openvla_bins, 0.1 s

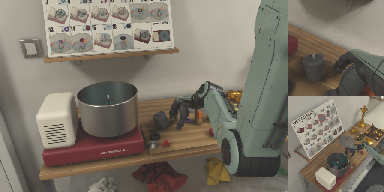R 150 114 985, -25 84 48, -15 -53 84, 60, tips 20 16 149, 31 94 150, 8 95 150, -13 48 79. Base. Camera 562, -3 -90 -43

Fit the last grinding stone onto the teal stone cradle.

128 128 128 128 128 128 172 128 126 128 128 129 128 128 128 128 128 128 128 128 128 128
